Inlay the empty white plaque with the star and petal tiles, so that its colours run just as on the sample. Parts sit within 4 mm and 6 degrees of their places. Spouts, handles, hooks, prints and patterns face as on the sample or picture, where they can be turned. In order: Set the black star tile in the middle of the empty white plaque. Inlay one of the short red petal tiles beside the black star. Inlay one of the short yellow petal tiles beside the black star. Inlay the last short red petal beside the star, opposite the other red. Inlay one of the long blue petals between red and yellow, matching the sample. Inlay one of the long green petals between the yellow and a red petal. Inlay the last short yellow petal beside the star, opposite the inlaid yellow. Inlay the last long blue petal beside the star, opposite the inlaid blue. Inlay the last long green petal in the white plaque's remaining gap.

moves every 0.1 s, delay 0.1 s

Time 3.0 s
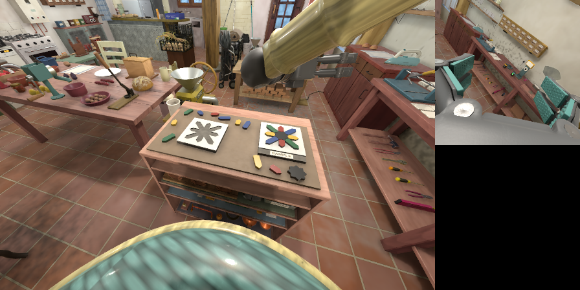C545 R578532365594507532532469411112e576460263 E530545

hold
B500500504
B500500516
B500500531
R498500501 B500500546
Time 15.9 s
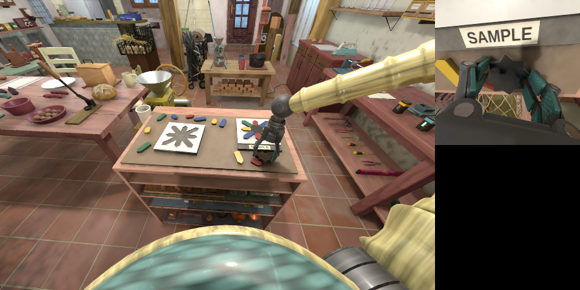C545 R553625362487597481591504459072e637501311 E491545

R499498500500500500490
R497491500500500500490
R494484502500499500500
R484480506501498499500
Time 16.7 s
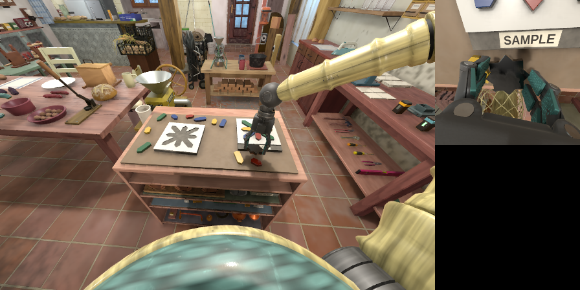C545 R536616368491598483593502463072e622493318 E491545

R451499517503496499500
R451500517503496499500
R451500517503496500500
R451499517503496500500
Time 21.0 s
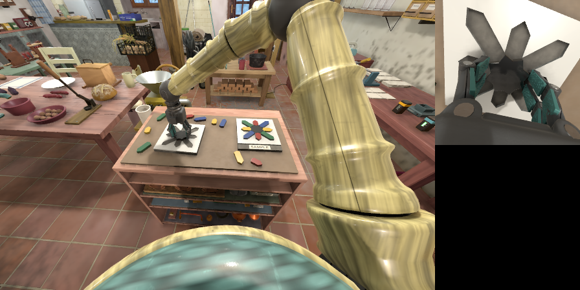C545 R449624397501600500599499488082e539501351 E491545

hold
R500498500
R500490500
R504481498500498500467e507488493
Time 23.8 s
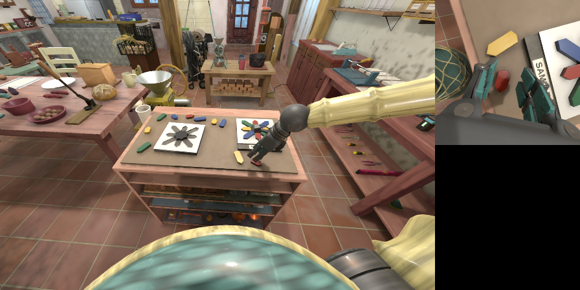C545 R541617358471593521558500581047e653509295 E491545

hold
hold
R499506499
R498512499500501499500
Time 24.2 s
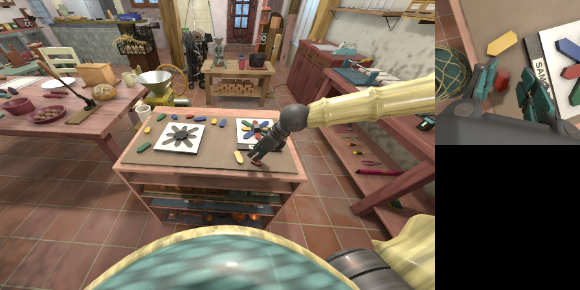C545 R541618358471593521559500581047e653509296 E491545

R498515499
R498513499500501500500
R499511499
R500507500
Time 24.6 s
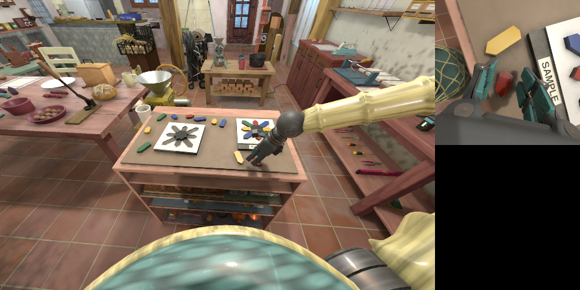C545 R541624357472593522560500580047e650509300 E491545

hold
R500501500
R500500500500500500460
R500500500500500500460
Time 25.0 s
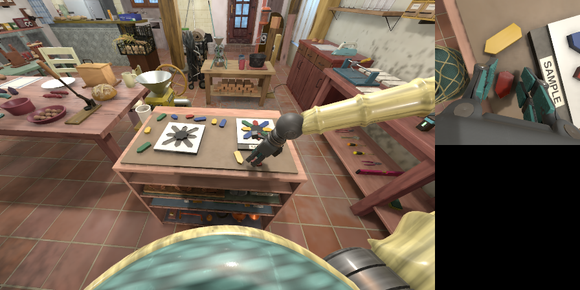C545 R541625358471593522560500580045e650509301 E491545

R499500500500500500460
R499499499500500500471
R499498499
R498491500
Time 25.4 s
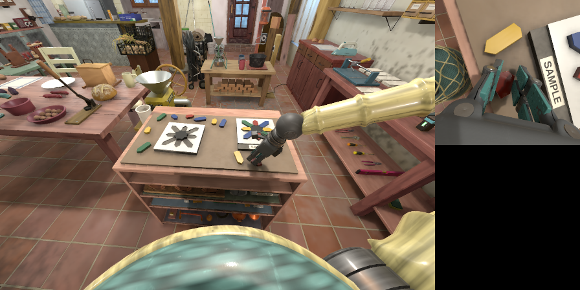C545 R541625357471593522560500580028e650509300 E491545

R496483502500501500500
R486477505500505500500
R474475508500509500500
R462480512500512499500
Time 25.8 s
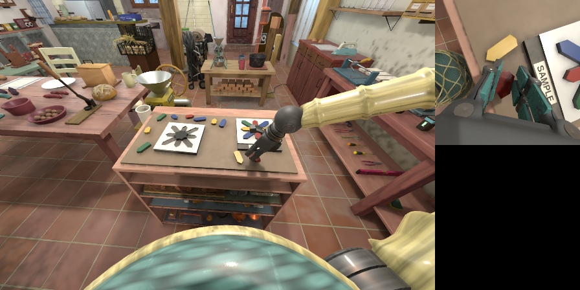C545 R535616359473593524565500576028e644501301 E491545

R454487514500514500500
R450494516500516500500
R450498516500516500500
R450500516500516501500
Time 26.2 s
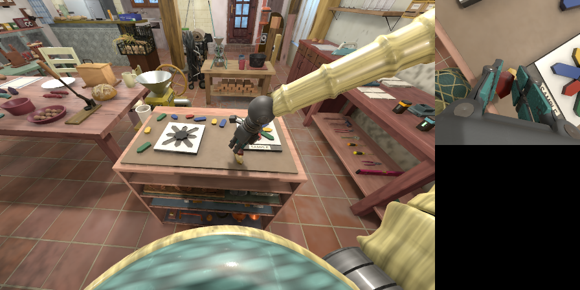C545 R515612366480594528581499559028e615485315 E491545

R450500515501516501500
R450500516501516501500
R449499516500516500500
R449499517500517500500
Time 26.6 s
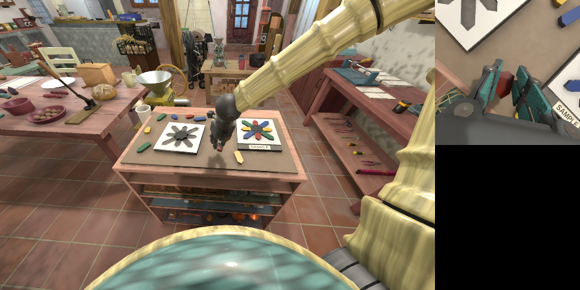C545 R493612372487594532592499538028e586478326 E491545

R450500516501517501500
R450500516501516501500
R450499516501516500500
R451501516500516500500
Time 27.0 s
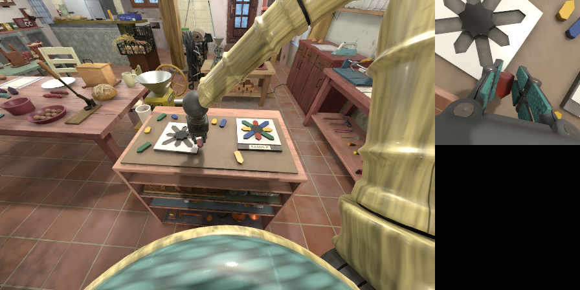C545 R471612379495594535599499514028e559478331 E491545

R452502515500516500500
R457505513501514500500
R464506511501511501500
R474506508501508501500
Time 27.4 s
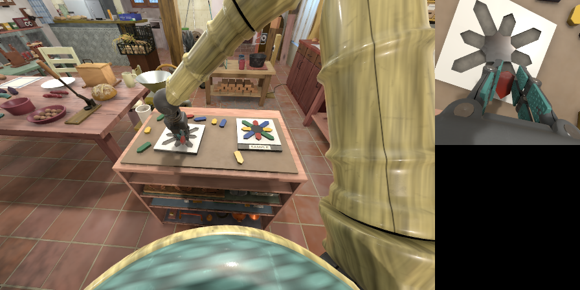C545 R453614384503594535600499493028e538482335 E491545

R483505506501506500500
R491503503
hold
hold
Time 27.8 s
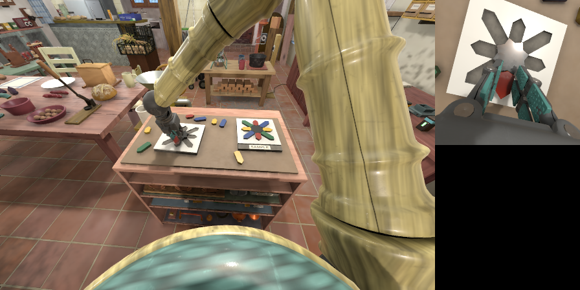C545 R448616386505593536599499488028e532484335 E491545

hold
hold
hold
R500502499
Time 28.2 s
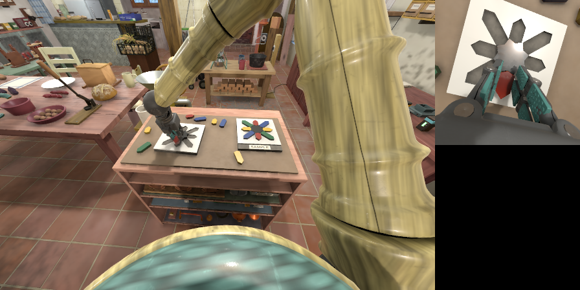C545 R448616386505593536599500488028e532484335 E491545

R500503499
R500505499
R500505500
R500505500
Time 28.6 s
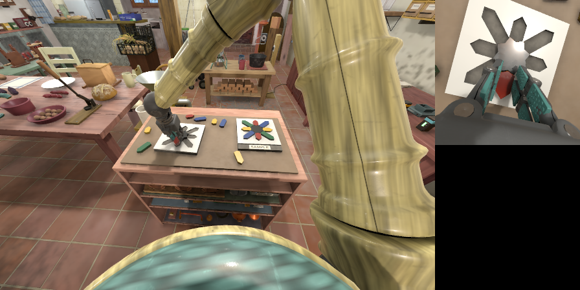C545 R448618386505593536599499488028e531485336 E491545

R500505500
R500505500
R500505500
R500505500
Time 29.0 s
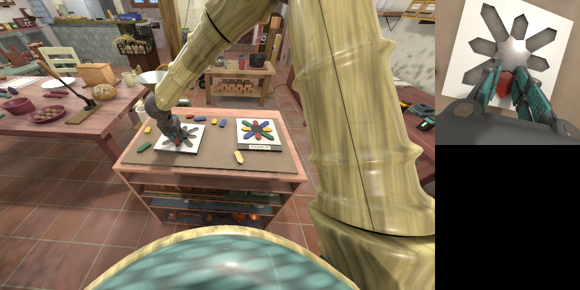C545 R448620386505593536599499488028e530486336 E491545

R500504500
R500502499
hold
hold
R500500500
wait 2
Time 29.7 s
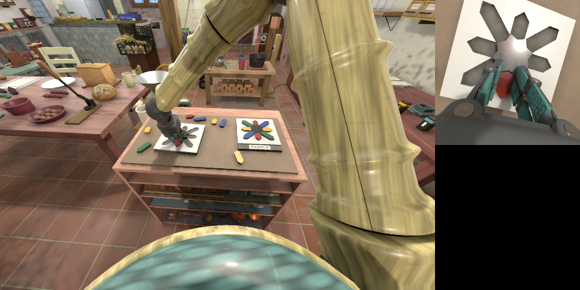C545 R448621386505593536599500488028e529486337 E491545

hold
R500500500500500500510
R500500500500500500508
hold
hold
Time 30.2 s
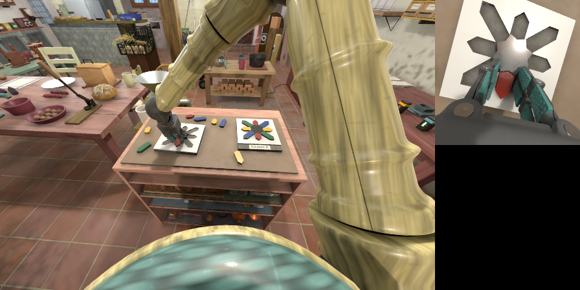C545 R448621386505593536599500488036e529486337 E491545

R500497500
R501489501
R506483506498500500506
R516481517496501501500
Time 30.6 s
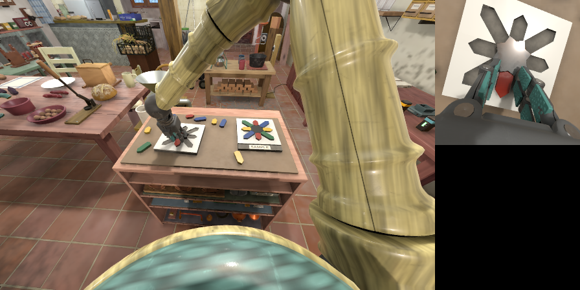C545 R449617387505594535599499488038e533485337 E491545

R526484528494501501500
R533490536492501501500
R536495539492501501500
R537499540492501501500
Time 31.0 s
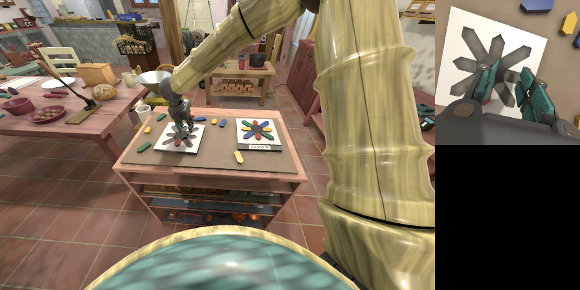C545 R462612401504597525599500486042e552491344 E491545

R537500540492501501500
R537501541492502501500
R537501541492502502500
R536503540492501502500
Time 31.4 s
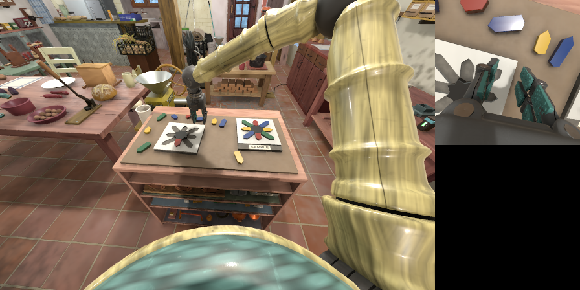C545 R480612421501599511599500484042e567503352 E491545

R534506538492501501500
R530512533493501501500
R524514526495501501500
R517513518497500500500
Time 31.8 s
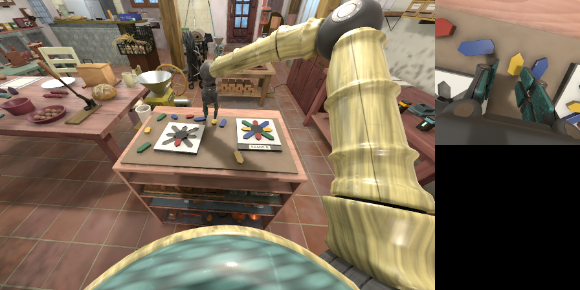C545 R491617433500600501599500483042e574515358 E491545

R509508511499500500500
R503504504
hold
hold
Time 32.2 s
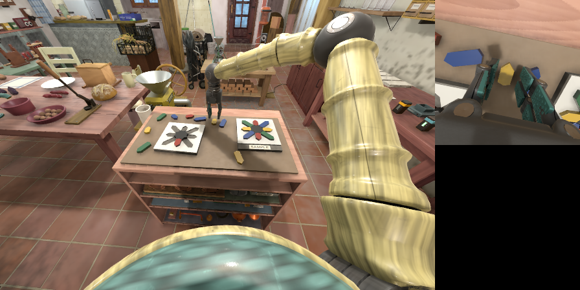C545 R493619436500600500599500483042e575518359 E491545

hold
hold
R500500500
R499500500
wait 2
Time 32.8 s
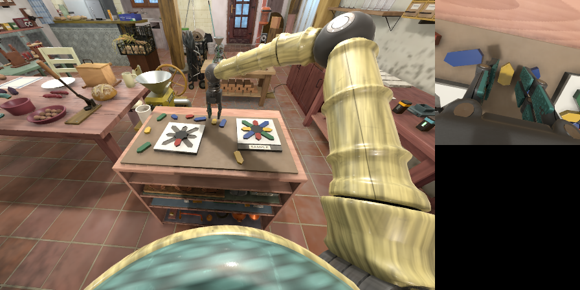C545 R493619436500600500599500483042e575518359 E491545

R500499500
hold
R500500500
R500505500499499500500
R500511499499498500500
R500514499500498500500
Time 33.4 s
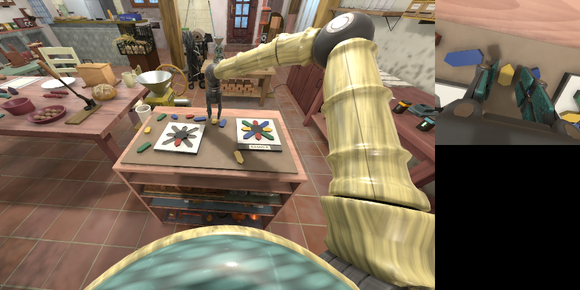C545 R493620436500600499599500484042e575519360 E491545

R500515499
R500512500
R500508500
R500504500
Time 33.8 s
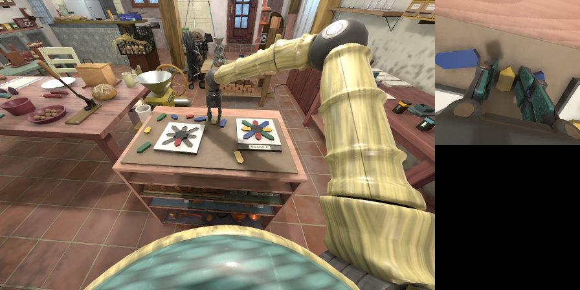C545 R493626436500600500599500485042e575521361 E491545

hold
hold
R499499500500499500460
R500499500500499500460
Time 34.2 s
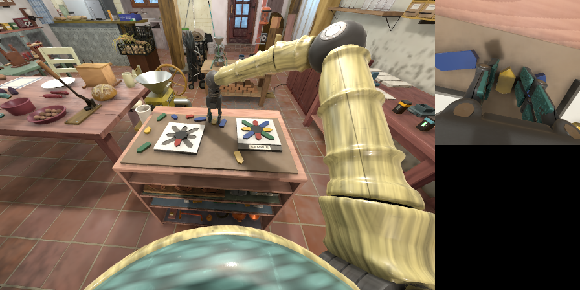C545 R493627436500600500599500486042e574522361 E491545

R500500500500500500460
R500500500500500500471
hold
hold
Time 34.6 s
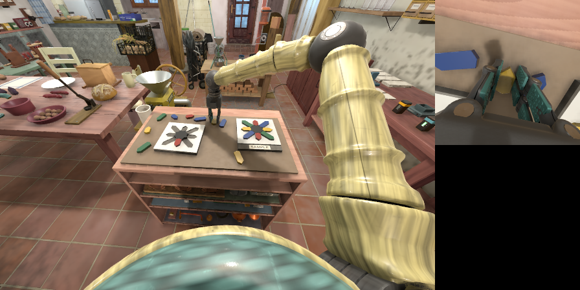C545 R493627436500600500599500486028e575522361 E491545

R499496499500501500500
R499488498500502500500
R497481495500505500500
R494479491500510500500
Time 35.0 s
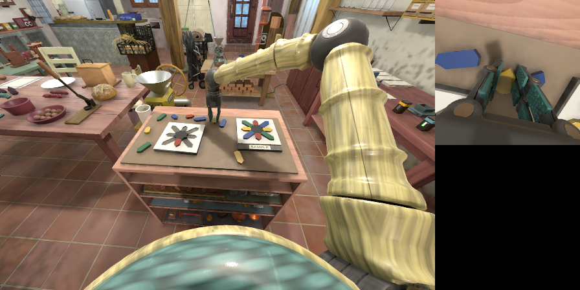C545 R493622435500600500598500482028e575519360 E491545

R491482487500514499500
R489486484500517499500
R488490482500518500500e490480491
R488491482500519500500
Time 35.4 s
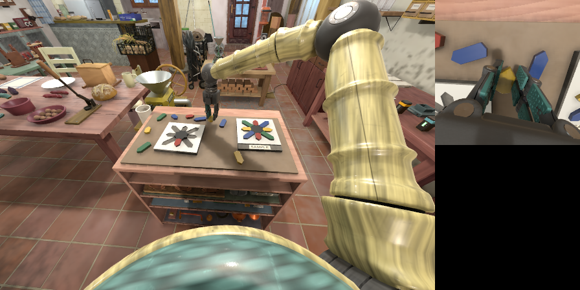C545 R489616429500600500592500460028e572511356 E491545

R488493482499519500500
R488496483499519500500
R489498483500518500500
R489499482500518500500
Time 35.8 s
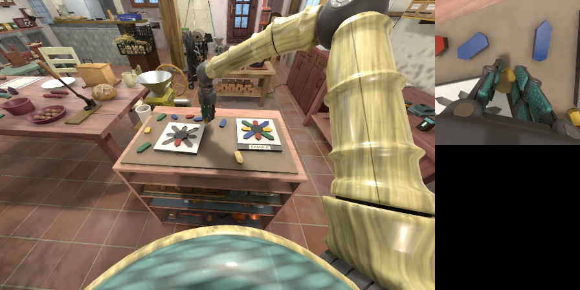C545 R484614421500600500577500436028e567504352 E491545

R488499482500518500500
R488499483500519500500
R489500482500519500500
R489499483500519500500
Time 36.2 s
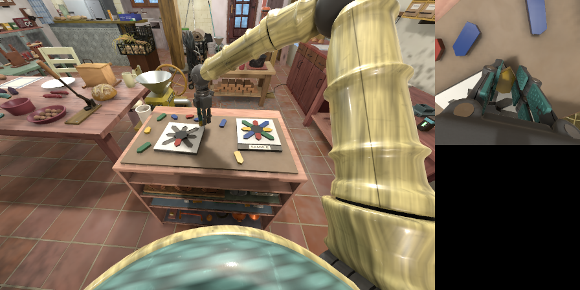C545 R478614413500600500553500415028e562498349 E491545

R488499482500519500500
R488500483500518500500
R488501482499518500500
R489502483499519500500
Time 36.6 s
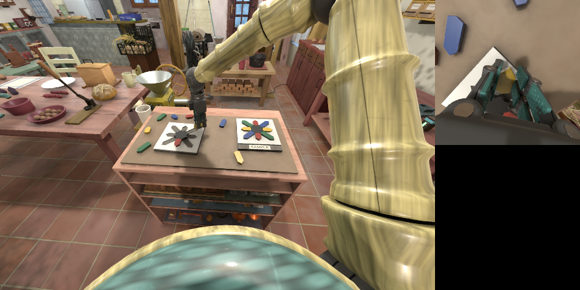C545 R474615406500600500531500405028e555493345 E491545

R489503482500519500500
R489503482500519500500
R489503483500517500500
R490504486500515500500
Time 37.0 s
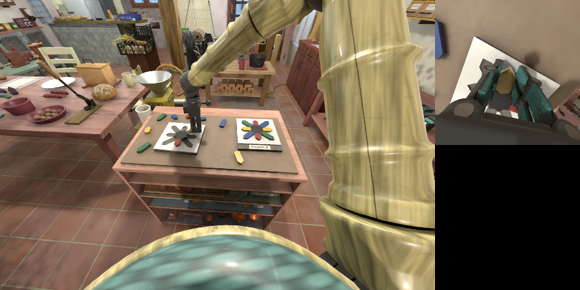C545 R469616399499600500503500400028e547487341 E491545

R492505488500513500500
R494503491500510500500
R496501494500506500500
hold
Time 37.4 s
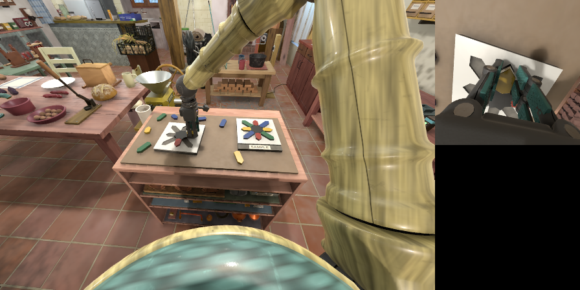C545 R467618395500600500488500401028e542485338 E491545

hold
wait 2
R500500500
R499502501
R499504501
